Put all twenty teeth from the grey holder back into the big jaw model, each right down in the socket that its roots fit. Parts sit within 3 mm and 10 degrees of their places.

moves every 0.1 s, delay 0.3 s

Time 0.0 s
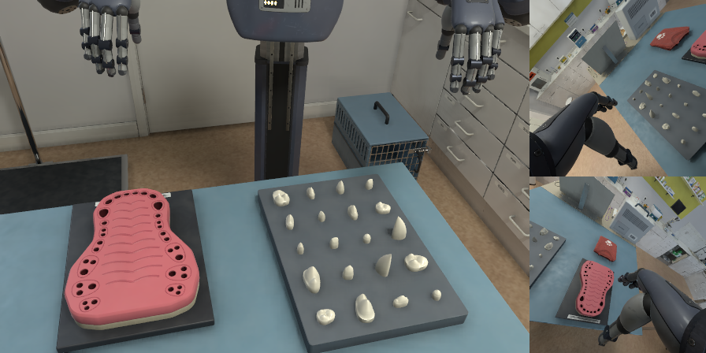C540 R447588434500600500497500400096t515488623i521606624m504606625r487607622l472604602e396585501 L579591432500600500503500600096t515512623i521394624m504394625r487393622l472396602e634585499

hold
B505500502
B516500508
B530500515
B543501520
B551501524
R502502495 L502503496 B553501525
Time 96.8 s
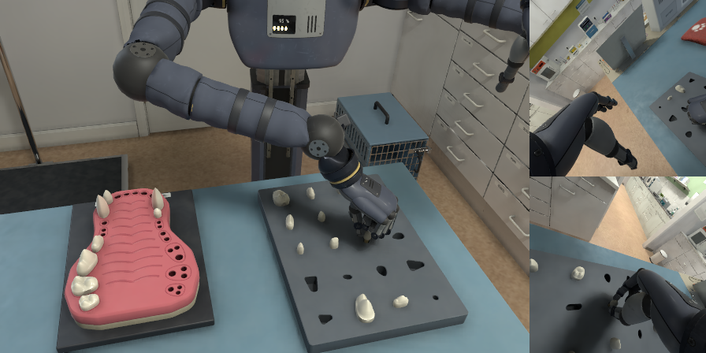C540 R552658405500600500596500471002t515534625i516559625m506544569r490540561l479540555e453594430 L597591404500600500491500600096t515512623i521394624m504394625r487393622l472396602e643585477

R468468501500492500500
R451471501500488500500e455488511
R440479502500485500500e450494516
R435487502501484500500t501506499i501494498e451503520
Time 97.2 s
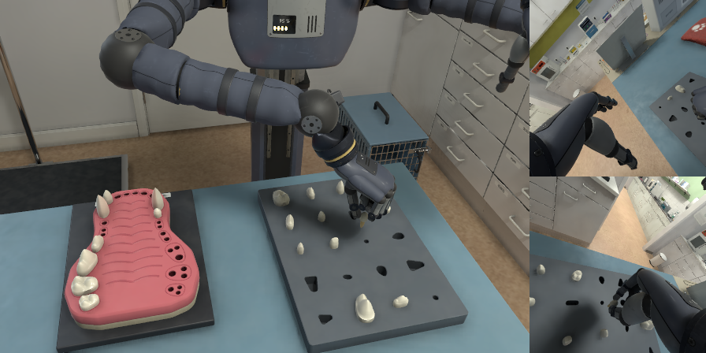C540 R547646405500600500597500476002t515534624i516559626m506544568r490541560l479540555e448589430 L597591404500600500491500600096t515512623i521394624m504394625r487393622l472396602e643585477

R434495502501483500500t501507499i501493498r500501499e455505522
R435499502501483500500t501508498m500500499l500500499
R435500502501483501500i501492498m500500498r499501498l500501499
R434501502501483501500l500501498
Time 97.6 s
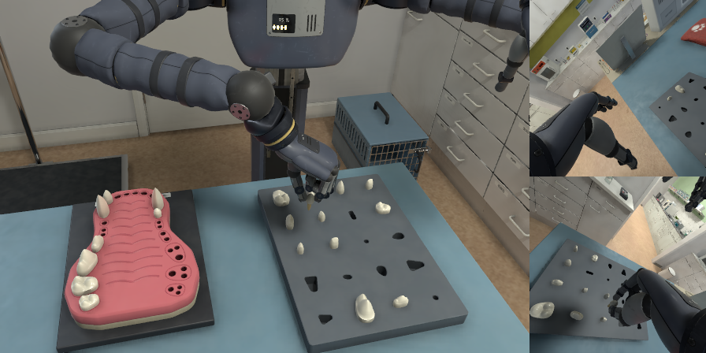C540 R520638405500600500600500498002t515534625i516558626m506544568r490541560l479540555e427587436 L596591404500600500491500600096t515512623i521394624m504394625r487393622l472396602e643585477

R434501502501483500500i501492497m500501498r500501498e473502523
R434501501501483500500t501508498e477499521
R434501501501484501500e480499520
R434501502501484501500e483499518
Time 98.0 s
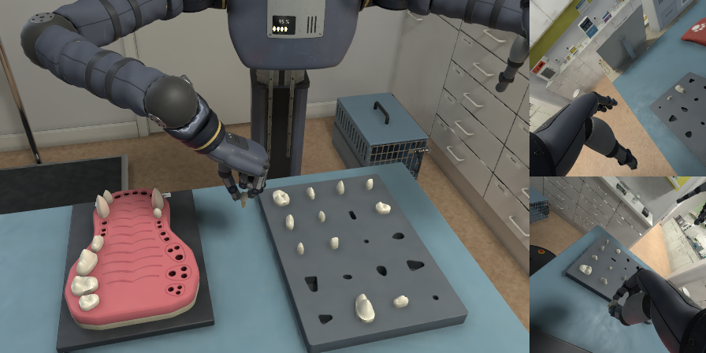C540 R491638405500600500597500523002t515534625i516558626m506544566r490542558l478541553e410590446 L597591404500600500491500600096t515512623i521394624m504394625r487393622l472396602e643586476

R434501502500483501500e487497514
R435502502500483501500e490497511
R441503502501485501500
R448504501501487501500
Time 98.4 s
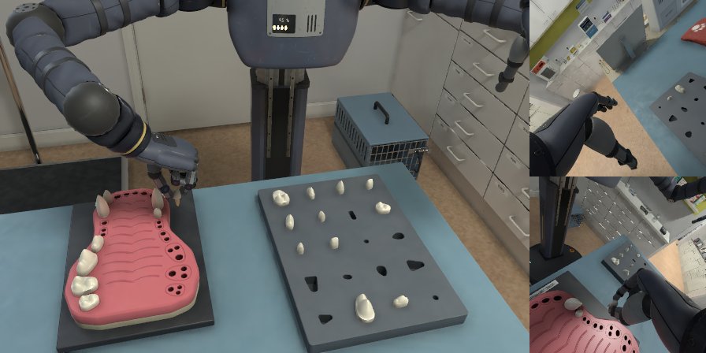C540 R459638406500600499587500550003t515534625i516558625m506545565r490543557l478541552e399589457 L597591404500600500491500600096t515512623i521394624m504394625r487393622l472396602e643585477

R459504501501489501500
R469505501501492501500
R482507500500496501500
R494508500t501507498i500494498
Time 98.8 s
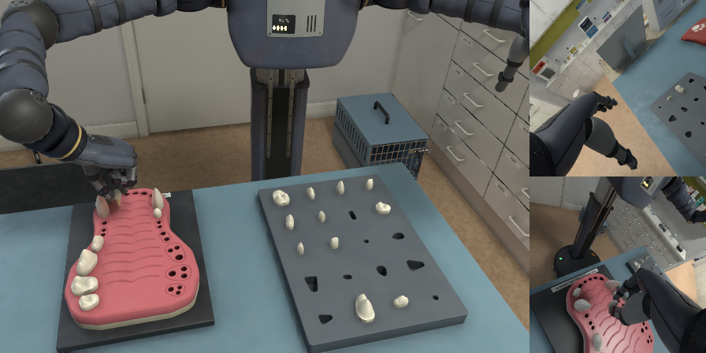C540 R436639406501600500575499566003t515534625i516558625m506545565r490543557l478541552e397589460 L596591404500600500491500600096t515512623i521394624m504394625r487393622l472396602e643585477

R499506500i500495498
R500503500t501506499i500496499m500499501r500499501l500500501
Rt501505499i501495499m500499502r500499502
Rm500499502l501499502
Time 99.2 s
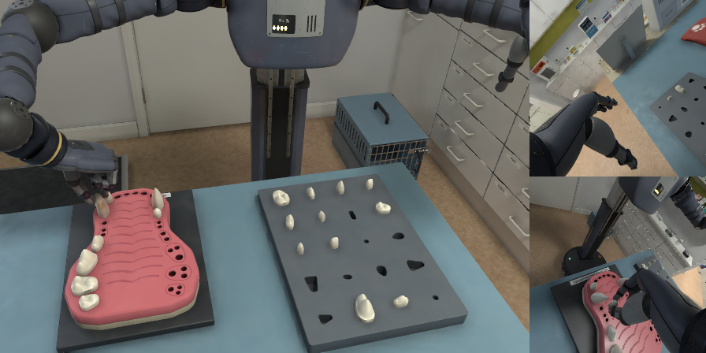C540 R432642406500600500573500569003t515534625i516559625m506545565r490543557l478541552e396589461 L596591404500600500491500600096t515512623i521394624m504394625r487393622l472396602e643585477

Rm500500502
hold
R500501500
R500505500
